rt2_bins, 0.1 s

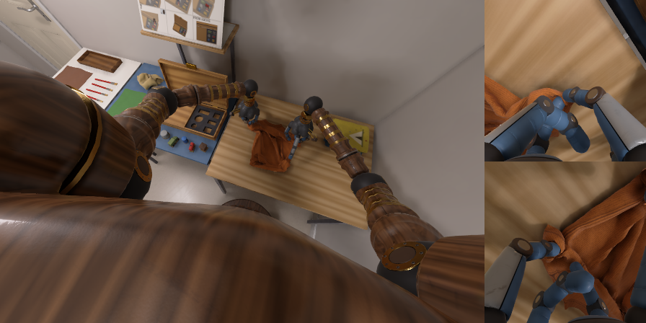R 659 -133 41, -9 0 -100, 0 100 0, 31, tips 0 -26 179, 140 0 161, 0 25 180, 26 0 113. L 700 181 31, 0 0 -100, 1 100 0, 1, tips 0 8 177, -26 0 114, 0 -13 180, -140 0 160. Base. Head 18 69. Camera 92 18 931, 34 11 -93, 31 -95 0

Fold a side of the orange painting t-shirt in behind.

0 128 128 128 128 128 128 214 128 128 128 128 128 128 128 128 127 128 128 128 128 128 128 128 128 128 255 128 128 128 128 128 128 128 128 128 128 128 128 128 128 128 128 128
